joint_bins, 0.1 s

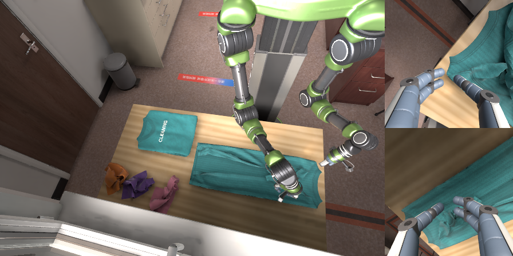R joints -30 24 87 21 -77 149, 562 104 895, -1 -1 -100, -46 -89 1, 17, tips 0 -18 146, 12 16 146, -12 16 146. L joints 29 -10 127 42 -107 111, 378 307 878, 0 0 -100, 56 -83 0, 17, tips 0 17 146, 12 -16 147, -12 -16 147. Torso joints 615. Base. Camera 821 -161 2022, -41 -19 -89, -21 97 -11

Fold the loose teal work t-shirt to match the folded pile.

123 135 114 130 134 124 35 128 128 128 128 128 128 128 128 128 127 127 126 128 128 123 34 128 128 128 128 128 128 128 128 128 128 128 128 128
